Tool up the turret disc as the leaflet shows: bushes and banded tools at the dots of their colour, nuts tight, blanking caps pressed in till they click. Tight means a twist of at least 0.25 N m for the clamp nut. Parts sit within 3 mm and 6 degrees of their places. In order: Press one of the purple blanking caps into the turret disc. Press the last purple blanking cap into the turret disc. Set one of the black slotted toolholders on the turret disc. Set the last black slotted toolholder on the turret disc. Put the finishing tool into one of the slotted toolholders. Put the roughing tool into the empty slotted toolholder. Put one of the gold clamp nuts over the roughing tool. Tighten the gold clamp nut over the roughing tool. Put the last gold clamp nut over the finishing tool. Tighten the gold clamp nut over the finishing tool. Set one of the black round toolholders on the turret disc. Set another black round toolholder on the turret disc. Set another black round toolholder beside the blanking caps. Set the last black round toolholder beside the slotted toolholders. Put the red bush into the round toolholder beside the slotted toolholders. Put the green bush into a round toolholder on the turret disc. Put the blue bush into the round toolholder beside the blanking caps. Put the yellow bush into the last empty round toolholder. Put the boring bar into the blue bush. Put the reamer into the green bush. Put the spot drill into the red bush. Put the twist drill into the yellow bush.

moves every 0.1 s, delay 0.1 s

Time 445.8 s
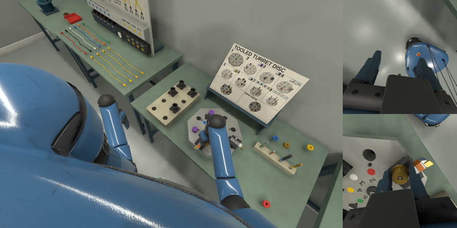C558 R547703326500600500404500473044e551649247 L426701353500600501597500476074e454654278 E528558

hold
hold
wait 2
R500500500500475500500
R500500500500450500500
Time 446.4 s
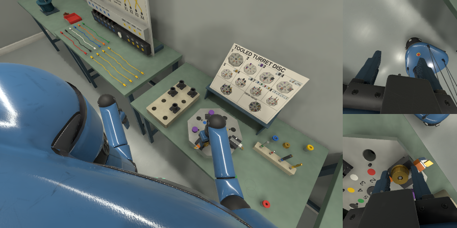C558 R546703326500600500404500473045e551650247 L426701353500600501597500476074e454654278 E528558

R500500500500443500500
R500500500500443500500
R500499500500443500500
R500499500500442500500
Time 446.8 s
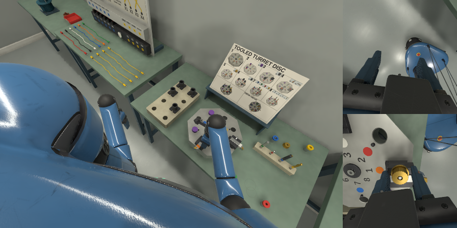C558 R546703326500600500454500411045e551649247 L426701353500600500597500476074e454654278 E528558

R500500500500442500500
R500500499500442500500
R500500499500442500500
R500500500499443500500
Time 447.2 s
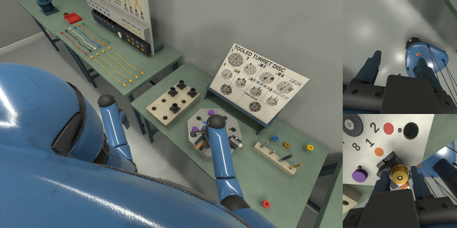C558 R546703326500600500540500408045e551650247 L426701353500600500597500476074e454654278 E528558

R500500500499443500500
R500499500500442500500
R500499500500442500500
R500500500500442500500
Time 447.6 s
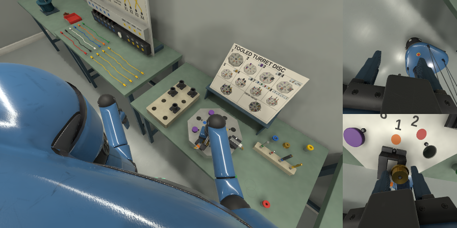C558 R546703326500600500596500474045e551649247 L426701353500600500597500476074e454654278 E528558

R500500500500442500500
R500500500500442500500
R500500500500443500500
R500500499500443500500
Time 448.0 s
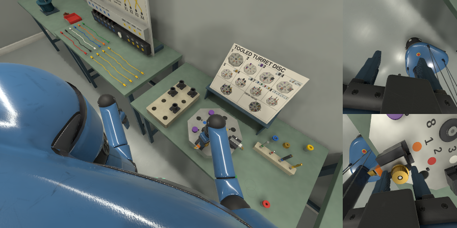C558 R546703327500600500581500559045e551649247 L426701353500600501597500476074e454654278 E528558

R500500499500442500500
R500499500500442500500
R500499500500442500500
R500500500500442500500
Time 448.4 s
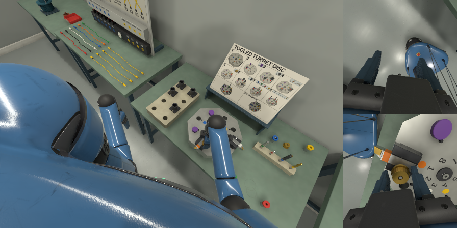C558 R546703326500600500516500599045e551650247 L426701353500600500597500476074e454654278 E528558

R500500500500443500500
R500500500500443500500
R500500500500442500500
R500500500500446500475
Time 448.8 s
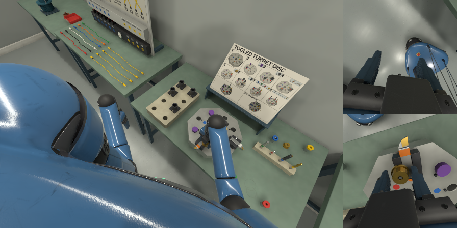C558 R546703326500600500426500567045e551650247 L426701353500600500597500476074e454654278 E528558

R500499500501465500500
R500499500501486500500
R500500499500496500500
hold
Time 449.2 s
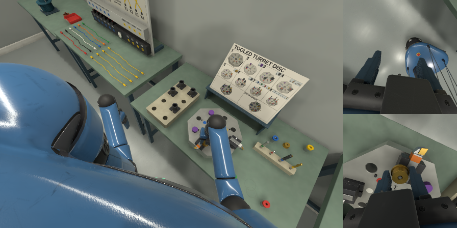C558 R546703327500600501402500519032e551650246 L426701353500600500597500476074e454654278 E528558

hold
hold
hold
R500500499500525500500
R500500499500550500500
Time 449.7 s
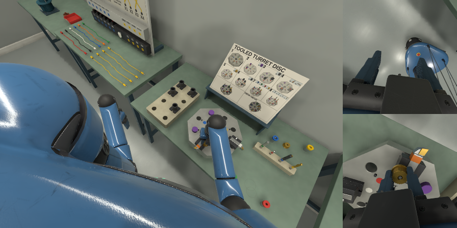C558 R546703326500600501403500523029e551650246 L426701353500600500597500476074e454654278 E528558

R500500499500557500500
R500500499500558500500
R500500499500558501500
R500500499500558501500
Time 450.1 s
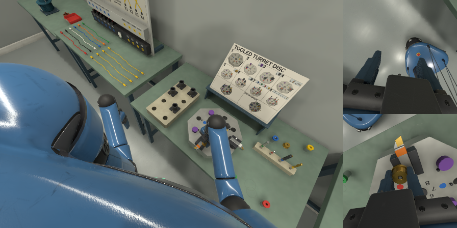C558 R546703326500600501456500590029e551650246 L426701353500600500597500476074e454654278 E528558

R500500500500558500500
R500500500500557500500
R500500499500557501500
R500500499500558500500
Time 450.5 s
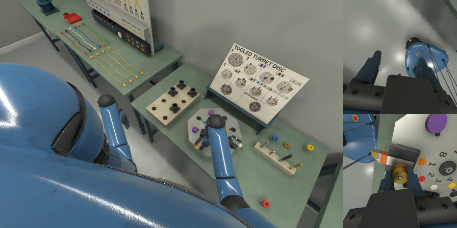C558 R546703327501600500531500595029e550649247 L426701353500600500597500476074e454654278 E528558

R500500499500558500500
R500500499501558500500
R500500499500558500500
R500500499500558500500
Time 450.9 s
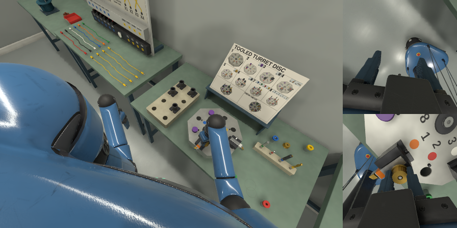C558 R546703326501600500594500535029e550649247 L426701353500600500597500476074e454654278 E528558

R500500499500558500500
R500500499500558500500
R500500499500557500500
R500500499500558500500
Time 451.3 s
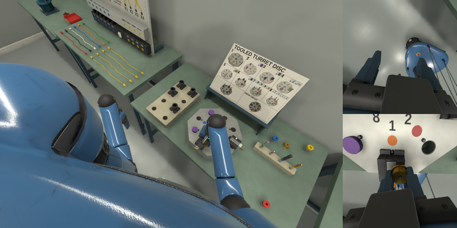C558 R546703326500600499580500440029e551649247 L426701353500600500597500476074e454654278 E528558

R500500499500558499500
R500500499500558499500
R500500499500558500500
R500500499500558500500
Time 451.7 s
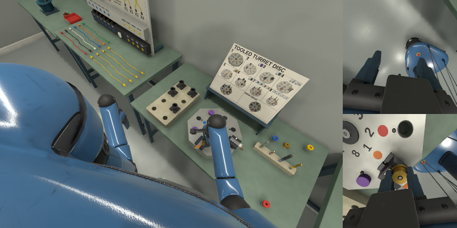C558 R546703326499600500504500400029e551649247 L426701353500600500597500476074e454654278 E528558

R500500499500558500500
R500500499500557500500
R500500499500558500500
R500500499499554500516
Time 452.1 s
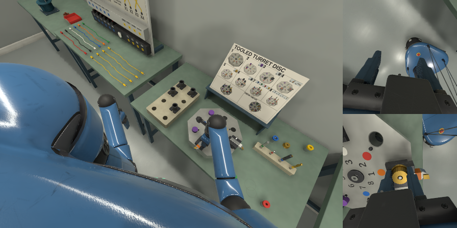C558 R546703326499600500425500434029e551650246 L426701353500600500597500476074e454654278 E528558

R500500499499535500500
R500500499500515500500
hold
R500500500
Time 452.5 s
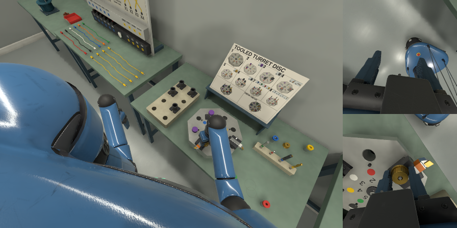C558 R546703326500600501404500473043e551650246 L426701353500600500597500476074e454654278 E528558

hold
hold
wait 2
R500499500500476500500
R500499500500451500500
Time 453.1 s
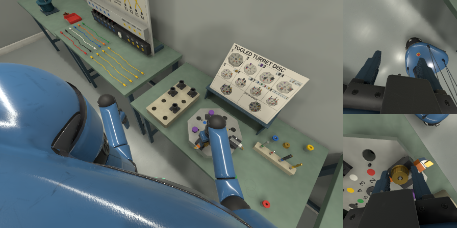C558 R546703326500600500405500468045e551650246 L426701353500600500597500476074e454654278 E528558

R500500500500443500500
R500500500500442500500
R500500500500442500500
R500500500500443500500
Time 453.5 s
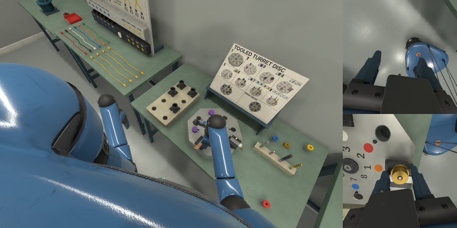C558 R546703327500600500464500407045e551650247 L426701353500600501597500476074e454654278 E528558

R500499500500442500500
R500499500500442500500
R500500499500442500500
R500500499500442500500
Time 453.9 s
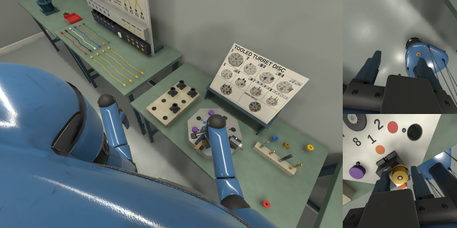C558 R546703326500600500550500413045e551649247 L426701353500600500597500476074e454654278 E528558

R500500500500442500500
R500500500500443500500
R500499500500443500500
R500499500500442500500
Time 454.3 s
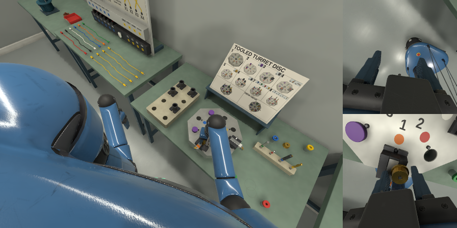C558 R546703326500600500596500474045e551649247 L426701353500600501597500476074e454654278 E528558

R500500500500442500500
R500500500500443500500
R500500500500442500500
R500500500500442500500
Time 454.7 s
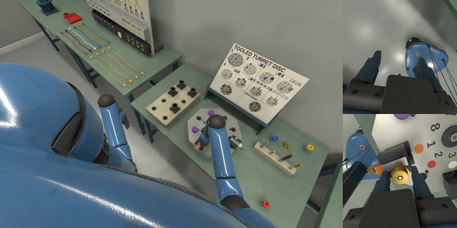C558 R546703326500600500574500567045e551649247 L426701353500600500597500476074e454654278 E528558

R500500500500442500500
R500499500501442500500
R500499500501443500500
R500500499500443500500
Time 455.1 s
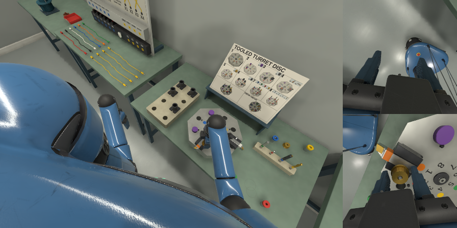C558 R546703327500600501494499600045e551650247 L426701353500600500597500476074e454654278 E528558

R500500499500442500500
R500500500500442500500
R500500500500443500500
R500500500500446500475
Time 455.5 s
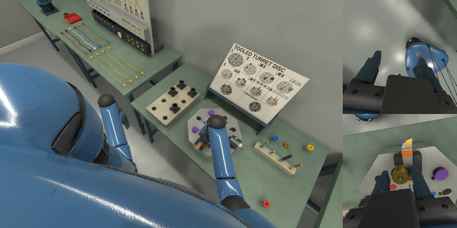C558 R546703326500600500419500558045e551650247 L426701353500600501597500476074e454654278 E528558

R500500500500465500500
R500499500500486500500
R500499500500496500500
hold
